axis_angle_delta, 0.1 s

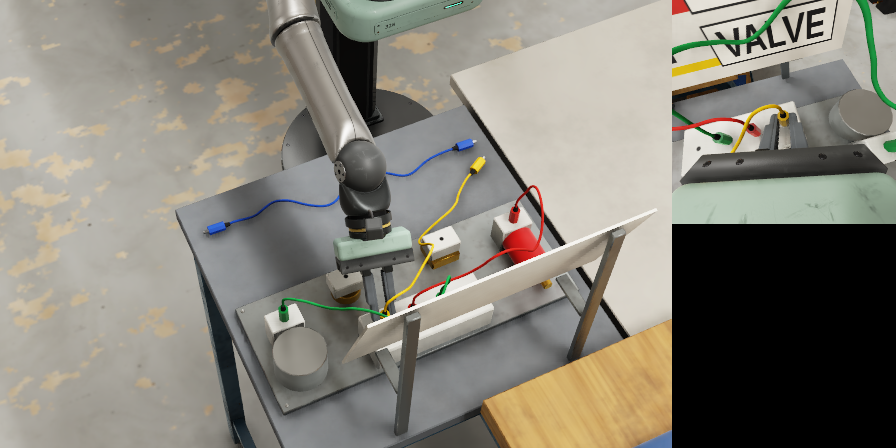R 783 -339 94, 71 -14 -69, -19 -98 1, 14. Camera 1526 -732 1566, -52 22 -83, 40 92 0

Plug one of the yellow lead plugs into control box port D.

position: 0.0 0.0 -0.5; rotation: 0.78 -0.62 -0.01 0.1; gripper: 0.0
